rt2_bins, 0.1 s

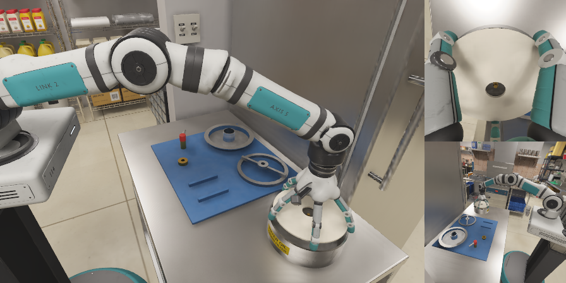R 769 -145 907, 0 0 -100, 41 91 0, 158, tips 0 -101 140, 96 -32 139, 59 81 140, -59 81 140, -96 -31 140. Base. Camera 422 -547 1435, 17 82 -54, 98 -21 0

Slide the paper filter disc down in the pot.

0 128 128 126 128 128 128 0 128 128 128 128 128 128 128 128 128 128 128 128 128 128 128 128 128 128
